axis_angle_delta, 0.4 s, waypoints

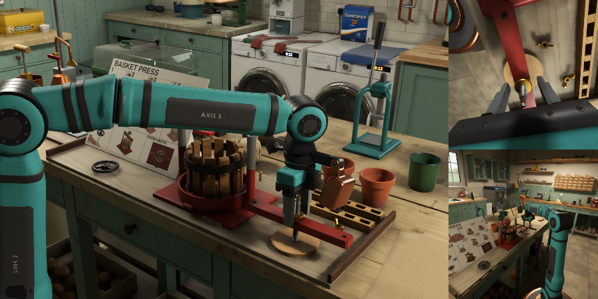R 635 -199 90, 0 -1 -100, 93 36 0, 56. Camera 15 -969 660, 45 80 -39, 87 -49 0

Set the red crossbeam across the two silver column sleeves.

position: 0.0 0.0 -1.4; rotation: 0.15 0.22 0.96 0.4; gripper: 2.4
